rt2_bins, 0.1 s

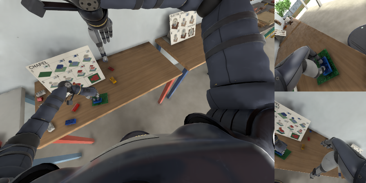R 471 13 469, 0 0 -100, 100 0 0, 96, tips 15 -12 123, 21 106 124, 4 106 125, -13 107 122, -28 104 102. L 507 202 47, 0 0 -100, 6 100 0, 4, tips 15 -33 123, 16 -59 125, 7 -43 73, -10 -41 65, -21 -39 59. Base. Head -17 60. Camera 114 -19 706, 48 -15 -87, -29 -96 0

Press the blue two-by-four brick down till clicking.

0 128 128 128 128 128 128 0 128 128 128 128 128 128 128 128 128 128 128 128 128 128 128 128 128 125 128 128 128 233 128 128 128 128 128 128 128 128 128 128 128 128 128 128 128 128 128 128 128 128
